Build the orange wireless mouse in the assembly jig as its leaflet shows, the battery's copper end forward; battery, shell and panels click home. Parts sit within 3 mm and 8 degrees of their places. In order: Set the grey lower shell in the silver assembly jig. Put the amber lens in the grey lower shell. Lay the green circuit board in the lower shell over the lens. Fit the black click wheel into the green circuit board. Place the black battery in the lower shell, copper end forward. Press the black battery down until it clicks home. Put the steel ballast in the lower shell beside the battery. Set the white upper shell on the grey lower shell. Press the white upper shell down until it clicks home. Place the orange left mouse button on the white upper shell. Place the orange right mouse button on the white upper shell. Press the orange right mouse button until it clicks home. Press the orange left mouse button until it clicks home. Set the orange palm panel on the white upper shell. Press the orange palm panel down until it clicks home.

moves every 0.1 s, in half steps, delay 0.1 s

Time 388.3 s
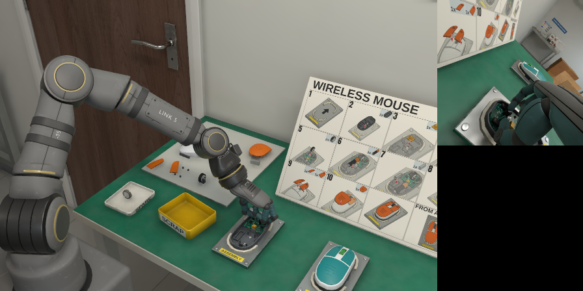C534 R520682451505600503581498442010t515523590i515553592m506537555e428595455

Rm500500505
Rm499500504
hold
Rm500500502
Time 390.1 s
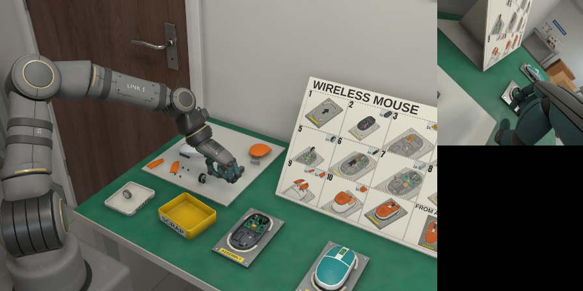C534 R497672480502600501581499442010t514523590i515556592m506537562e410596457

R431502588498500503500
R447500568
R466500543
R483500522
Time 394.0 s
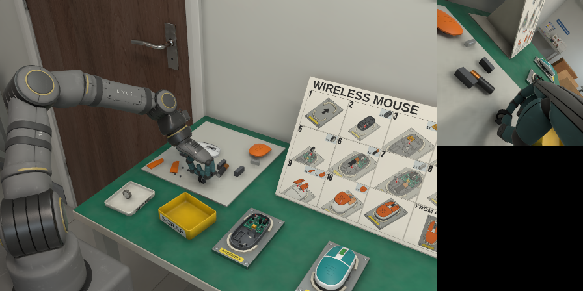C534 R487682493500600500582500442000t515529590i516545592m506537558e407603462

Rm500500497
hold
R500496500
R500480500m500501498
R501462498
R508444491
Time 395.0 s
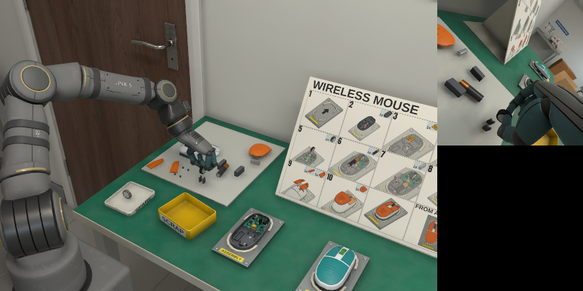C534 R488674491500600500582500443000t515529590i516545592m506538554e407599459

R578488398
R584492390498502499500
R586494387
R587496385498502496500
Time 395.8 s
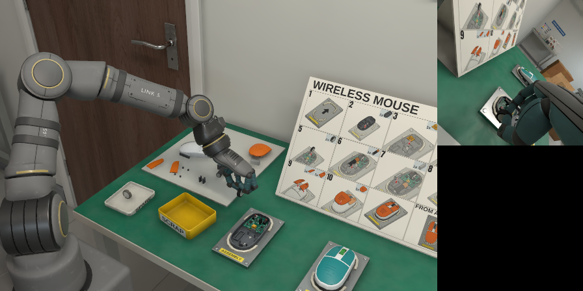C534 R513671459502600499581498442000t515529590i516545592m506538554e421593454

R539522449
R522520471
hold
hold
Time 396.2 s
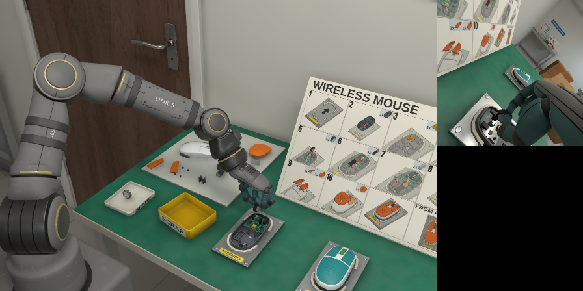C534 R519673452502600499581498442000t515529590i516545592m506538554e425593454

R502502497
hold
hold
R500514500499500497500
R500524500498502496500
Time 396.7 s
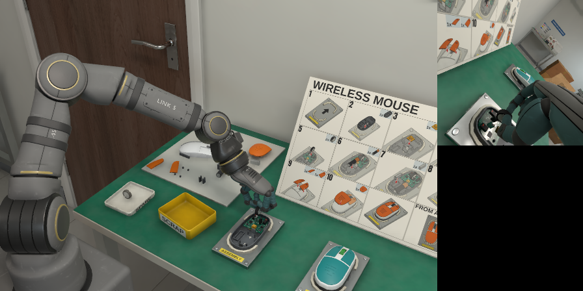C534 R520674451502600499581497442000t515529590i516545592m506538554e426594454

R499530502
R502528501
R500524500
R500520500
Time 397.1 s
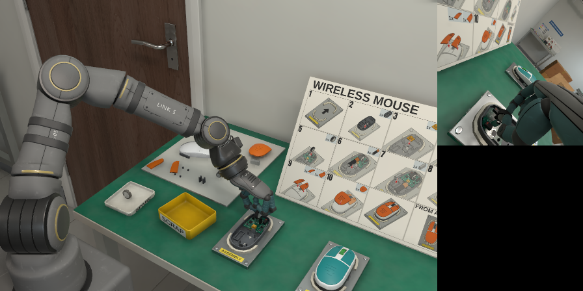C534 R520678451504600498581496441000t515529590i516545592m506538554e426596456

hold
hold
hold
hold
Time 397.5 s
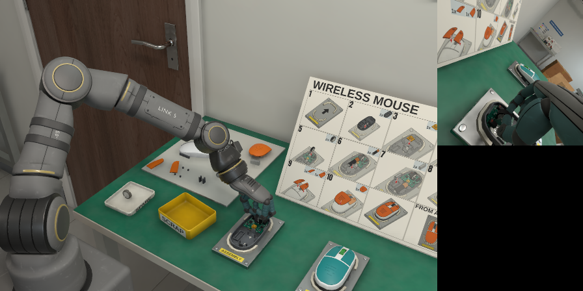C534 R520680451504600498581496441000t515529590i516545592m506538554e426597457

Rt501503499i500497499
Rt500501500i500499500
Rt500499500i500501500
Rt500498500
Rt500498500i500502500
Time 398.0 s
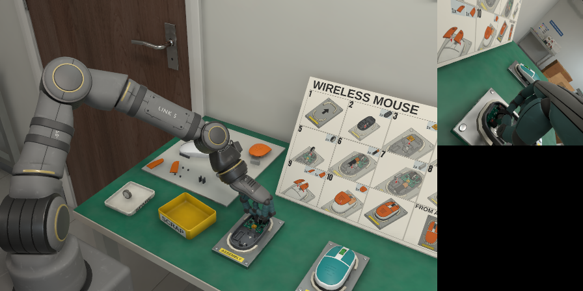C534 R520680451504600498581496441000t515529590i516546592m506538554e426597457

Rt500497500i500503500
Rt500496500i500504500
Rt500498500i499505500m500499503
Rt500501500m500499505
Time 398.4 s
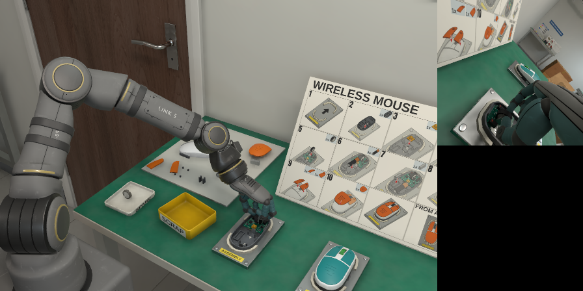C534 R520680451504600498581496441006t515525590i516550592m506538554e426597457

Rt500501500m500499506
Rm500500505
hold
Rm500500502
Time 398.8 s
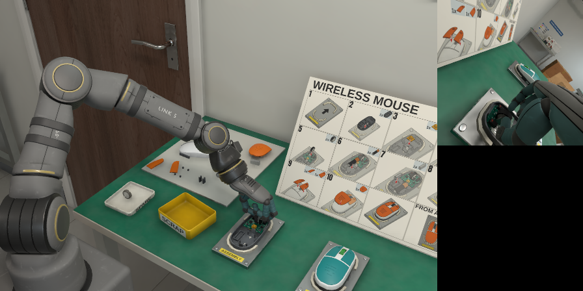C534 R520680451504600498581496441006t515526590i515553592m506536560e426597457

hold
hold
hold
hold
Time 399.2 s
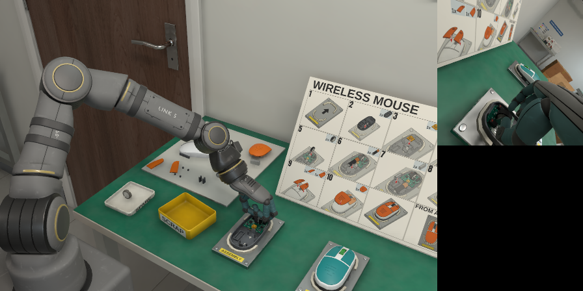C534 R520680451504600498581496441006t515526590i515553592m506536562e426597457

hold
hold
hold
hold
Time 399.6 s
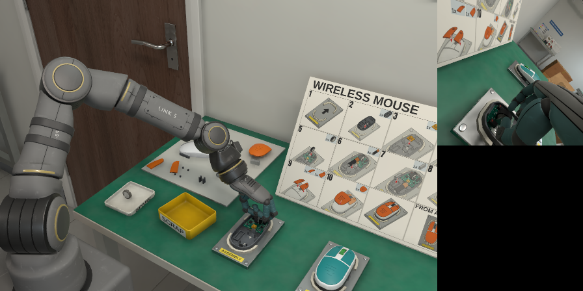C534 R520680451504600498581496441006t515526590i515553592m506536562e426597457

R502480501t499495500i499506499
R497460508t499494500
R490450529500498500500
R479454556502496501500
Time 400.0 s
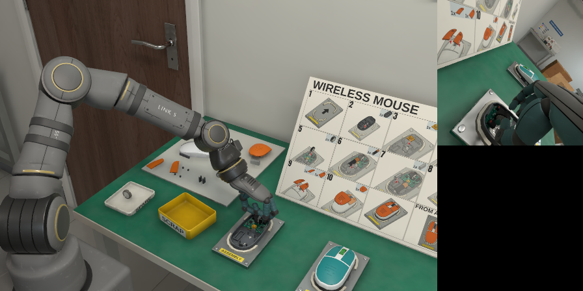C534 R520678451504600498581495441011t514522590i514557591m506536562e426596456

R466472586502492501500t500499500
R457488611501490503500
R448500627501488503500
R447508633502488504500
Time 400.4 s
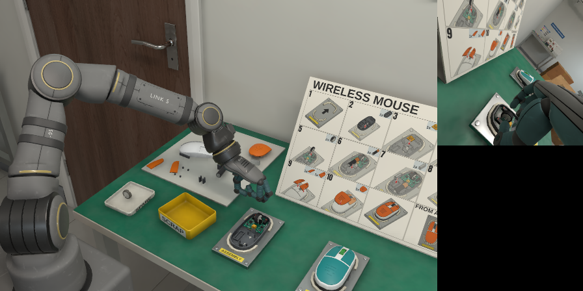C534 R516672461504600499582496443015t514520590i514559591m506536562e421595456

R445510634502488504500
R445510634502488504500
R447510628502488504500
R452510617501488503500
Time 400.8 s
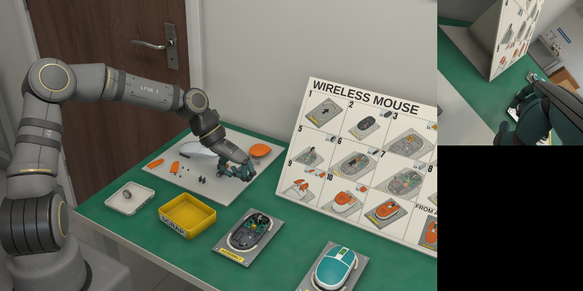C534 R507673481502600499586498449015t514520590i514559591m506536562e417599459

R461508597501490503500
R470506574501492503500
R480504547
hold
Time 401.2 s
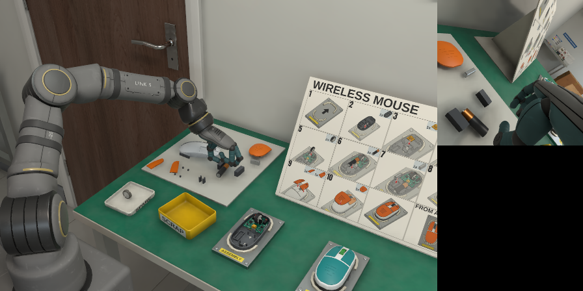C534 R501675497501600499588499453015t514520590i514559591m506536562e416603463

hold
hold
hold
hold
R500518500
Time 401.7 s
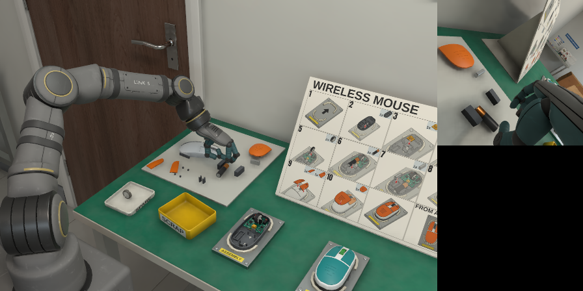C534 R499675500500600500589500454015t514520590i514559591m506536562e416604463

R499536502500502500500
R499548502
R499548502
R500542500
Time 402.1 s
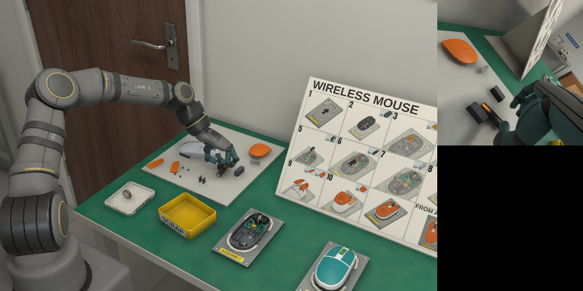C534 R499680501500600500589500454015t514520590i514559591m506536562e416606464

R500536500
R501526498
hold
hold
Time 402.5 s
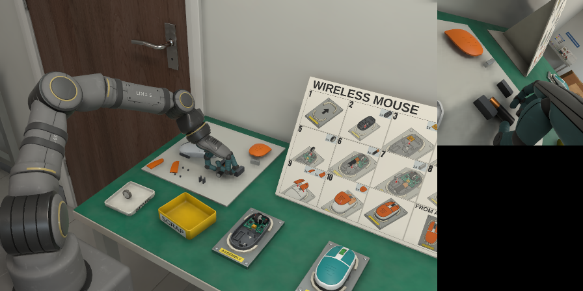C534 R499685501500600500589500453015t514520590i514559591m506536562e416609466

Rt500502500i500498500
Rt501505500i501495500
hold
Ri501495500
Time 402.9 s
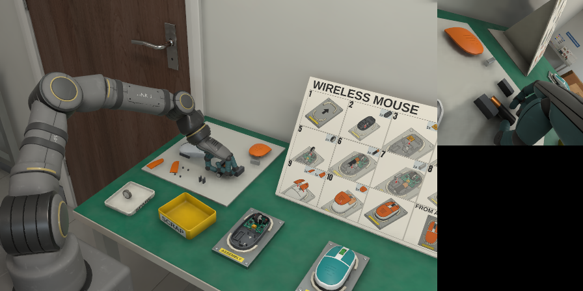C534 R499686500500600500589500453011t514522590i515556591m506536562e416609466

Ri500495500
Rt500501500
Rt500502500i500495500
Rt500503500i501495500
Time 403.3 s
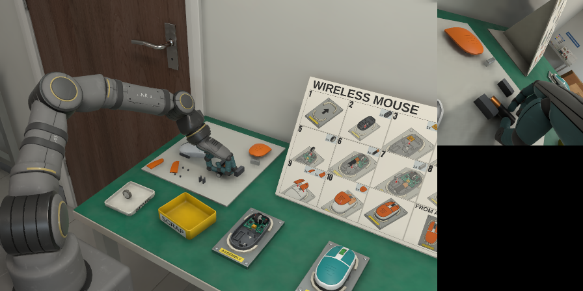C534 R499685500500600500589500454005t515525590i515551591m506536562e416609466

Rt500503500
Rt500499500i500499500
R502500501t500502498i500498498
Rt500503498i500497498m500500497
Rt501504498i501496498
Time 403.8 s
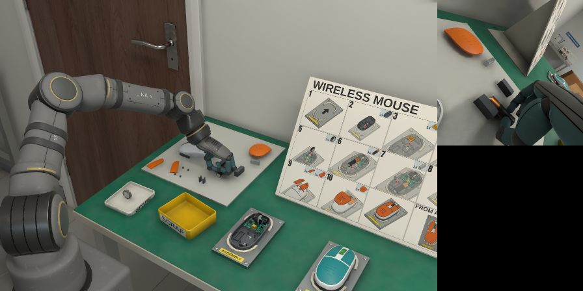C534 R499685500500600500589500454004t515526590i515548592m506536562e417609466

hold
Rm500500497
hold
Rm500500497
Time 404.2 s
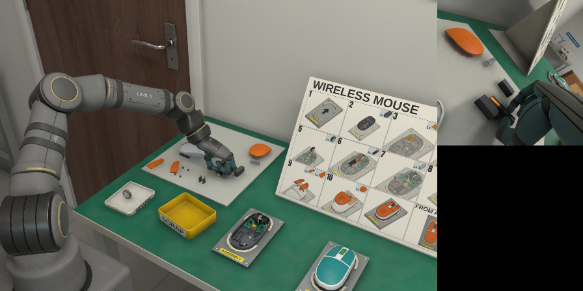C534 R499685501500600500589500454004t515526590i516548592m506537558e417609466

hold
hold
R501478498m500501498
R501458498
R501436496
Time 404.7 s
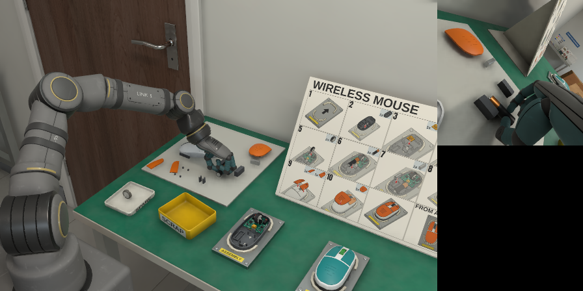C534 R499684501500600500589500454004t515526590i516548592m506537555e417609466

R502428487
R507436464502502501500
R513450434500504500500
R518470401500506500500
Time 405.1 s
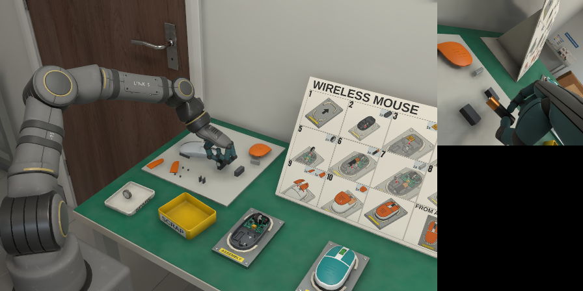C534 R499675498500600500588500453004t515526590i516548592m506537554e416604463

R523488376500506500500
R526498358500506500500
R527504352500506500500
R528506348500508500500
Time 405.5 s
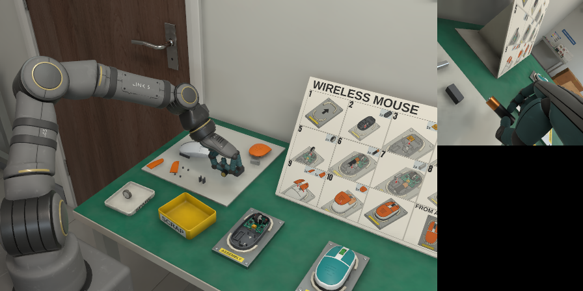C534 R503672478501600501587500450004t515526590i516548592m506537554e415595456

R528506348500508500500
R526506346500508500500
R527506349500508500500
R525508355
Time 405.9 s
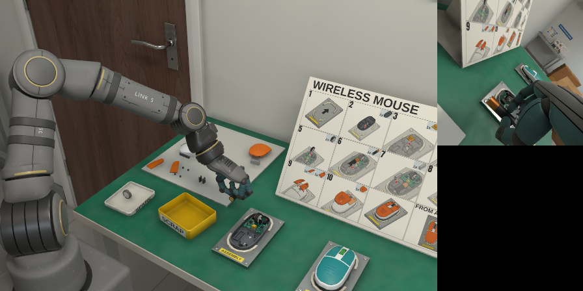C534 R508673456501600501585500447004t515526590i516548592m506537554e417589450

R523510369500506500500
R519518397
R512526429
R506524458
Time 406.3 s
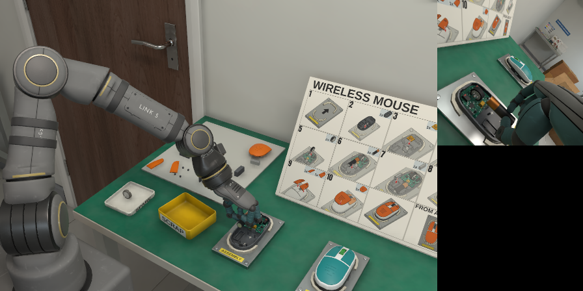C534 R511675438501600501584500445004t515526590i516548592m506537554e421586446

R503516481
hold
hold
R502500501500502500500
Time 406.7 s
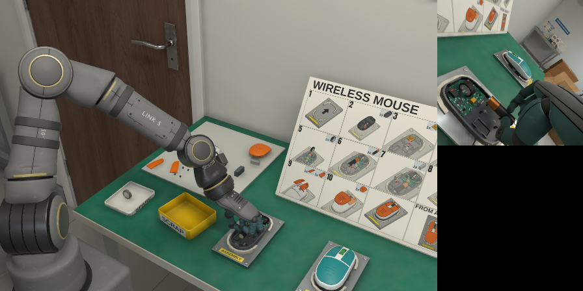C534 R511678436501600501583500445004t515526590i516548592m506537554e423587446

hold
hold
hold
R501510498500502500500
R501518498501504498500
